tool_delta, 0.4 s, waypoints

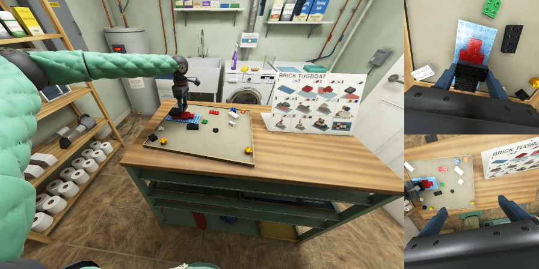R 264 -18 620, 0 100 0, 100 0 -8, 110. L -108 376 679, 0 100 0, -22 0 -97, 62. Camera 470, 0 65 76, 100 0 0

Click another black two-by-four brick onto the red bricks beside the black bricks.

R500500500500500500500 L496497501500500498490
